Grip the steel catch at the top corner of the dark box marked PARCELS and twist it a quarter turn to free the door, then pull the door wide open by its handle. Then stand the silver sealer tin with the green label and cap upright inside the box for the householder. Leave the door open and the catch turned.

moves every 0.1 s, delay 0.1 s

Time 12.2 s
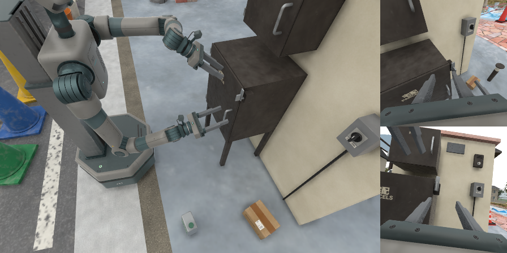C553 R542688405594480529530501405092e402737389 L540646437581558497496500400054e470631519

R479544453496499509514 Le500497494
R479544453496499509500e467492437
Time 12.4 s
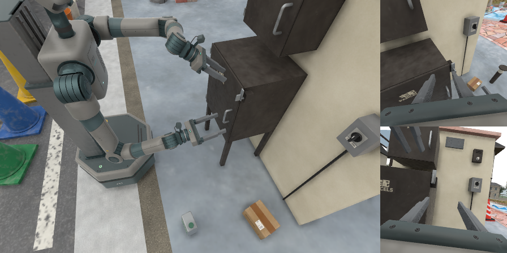C553 R539695397594484530531501405106e396737379 L541648436582558498498500400054e470630517

R479544454496499509512e467488437
R479545453496499509500e467483435
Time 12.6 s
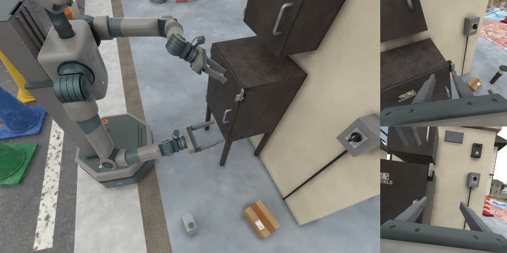C553 R535702390595490531531500405118e391736369 L541648436582557498498500400054e470630517

R479545453496499509508e469479438
R478545453497499509500e470476440
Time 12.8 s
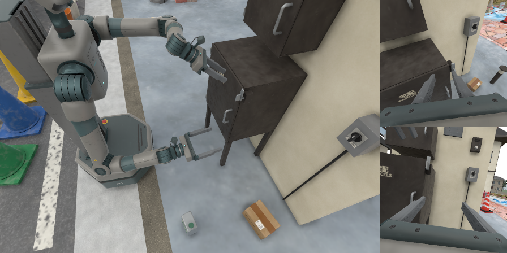C553 R532709383595495532532500405126e386733359 L541648436582557498498500400054e470630517

R478545453497499509500e473473442
R478545453497499509500e475473447
